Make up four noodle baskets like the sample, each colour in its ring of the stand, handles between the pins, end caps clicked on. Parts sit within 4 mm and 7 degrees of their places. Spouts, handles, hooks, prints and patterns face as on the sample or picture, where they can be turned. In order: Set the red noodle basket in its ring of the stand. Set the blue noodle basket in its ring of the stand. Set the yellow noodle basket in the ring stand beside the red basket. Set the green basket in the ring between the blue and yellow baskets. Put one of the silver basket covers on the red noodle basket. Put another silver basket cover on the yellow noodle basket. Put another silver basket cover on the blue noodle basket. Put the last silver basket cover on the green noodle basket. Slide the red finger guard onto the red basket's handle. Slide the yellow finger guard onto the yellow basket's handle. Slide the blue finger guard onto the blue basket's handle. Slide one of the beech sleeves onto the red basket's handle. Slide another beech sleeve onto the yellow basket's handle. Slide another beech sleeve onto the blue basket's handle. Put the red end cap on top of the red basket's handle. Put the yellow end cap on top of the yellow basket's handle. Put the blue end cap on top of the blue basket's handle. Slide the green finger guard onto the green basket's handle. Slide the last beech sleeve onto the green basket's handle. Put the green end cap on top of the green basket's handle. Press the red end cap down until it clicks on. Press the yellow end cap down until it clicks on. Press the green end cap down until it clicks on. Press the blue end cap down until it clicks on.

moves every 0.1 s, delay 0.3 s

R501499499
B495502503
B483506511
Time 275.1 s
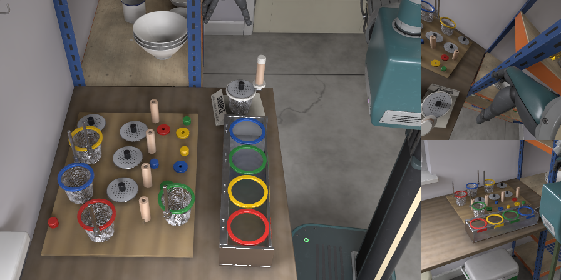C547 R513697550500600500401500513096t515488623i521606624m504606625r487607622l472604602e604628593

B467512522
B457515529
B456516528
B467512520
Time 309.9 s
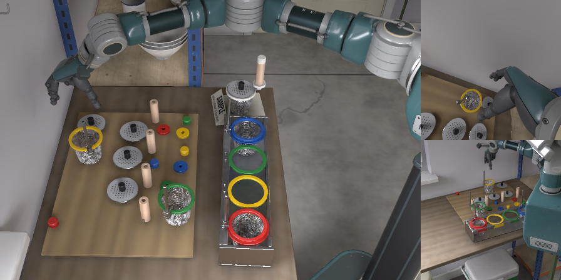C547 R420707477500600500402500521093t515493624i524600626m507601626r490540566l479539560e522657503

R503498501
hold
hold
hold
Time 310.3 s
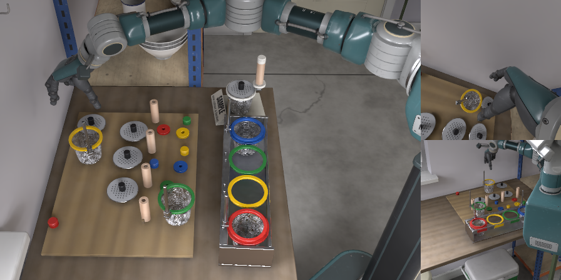C547 R420707477500600500402500521093t515493624i524600626m507601626r490540566l479539560e522657503

R503508500t500497499i500503499m500503499
R504519501501501500500
R503533501e498506497
R502541500
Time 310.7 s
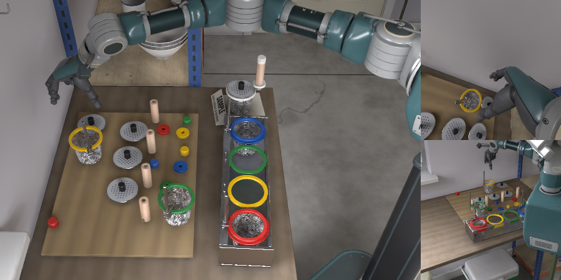C547 R420707477500600500402500521093t515493624i524601626m507601626r490540566l479539560e523657504

R502545499
R503546500
R503541500t501500500
R502534500
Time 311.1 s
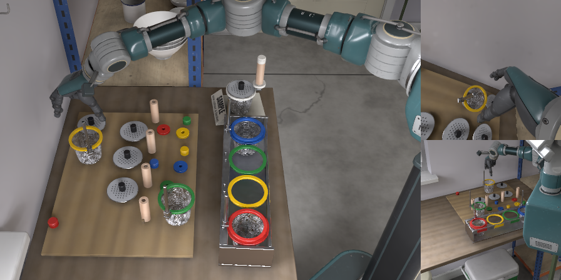C547 R421723477501600501402500522096t514490623i524603625m507604625r490540566l479539560e522660502

R502522500
R502513500
hold
hold
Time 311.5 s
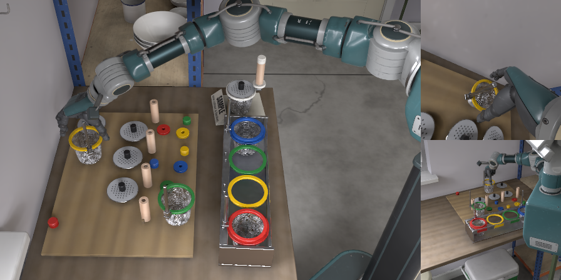C547 R421736477500600501402500522096t515490623i524603625m507604625r490540566l479539560e521665500

hold
hold
hold
Rt500509501i499493500m500493500
